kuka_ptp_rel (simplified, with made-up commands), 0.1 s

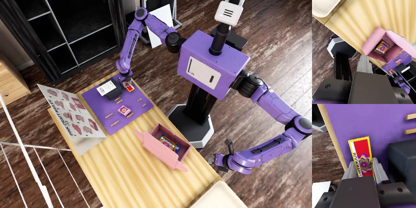R joints 69 105 83 123 -80 -76 -36, 314 -457 830, 0 0 -100, 98 -21 0, 44. L joints 109 78 74 106 -36 -93 81, 471 303 1013, 2 -43 -90, 46 -80 39, 0. Torso joints 760. Base. Camera 841 223 2000, -39 -30 -87, -63 77 2

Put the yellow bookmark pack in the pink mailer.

R: PTP_REL {A1 0.16, A2 0.27, A3 0.34, A4 0.26, A5 0.44, A6 -0.55, A7 0.10}
R: GRIP(36.1)
